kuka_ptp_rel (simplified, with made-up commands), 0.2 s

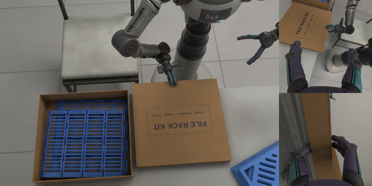R joints 54 44 45 116 -64 95 -53, 280 -144 23, 98 21 -3, 3 1 100, 28, tips 0 -24 96, 8 15 97, -8 15 97. L joints 124 69 69 133 128 44 -116, 260 87 253, 11 -76 -64, -98 -18 4, 83, tips 0 50 96, 8 -49 97, -8 -49 97. Torso joints 261. Camera 737 -312 1087, -37 2 -93, 6 100 0

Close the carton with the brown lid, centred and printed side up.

R: GRIP(16.1)
R: SET_thumb({thumb_x 0.0, thumb_y 11.4, thumb_z -2.3})
R: SET_index({index_x 0.0, index_y -5.4, index_z -2.7})
R: SET_middle({middle_x 0.0, middle_y -5.5, middle_z -2.7})
